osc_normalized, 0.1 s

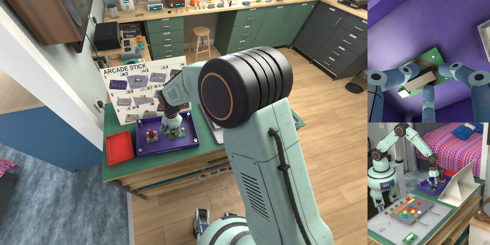R 409 324 37, 0 0 -100, 66 75 0, 32, tips 0 -24 147, 21 12 147, -21 12 147. Base. Camera 43 220 673, 56 7 -83, 13 -99 0

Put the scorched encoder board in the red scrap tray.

[-0.001, 0.000, -0.004, 0.000, 0.000, 0.000, 0.87, 0.000, 0.008, 0.000, 0.000, 0.000, 0.000, 0.000, 0.000, 0.000, 0.000, 0.000, 0.000]
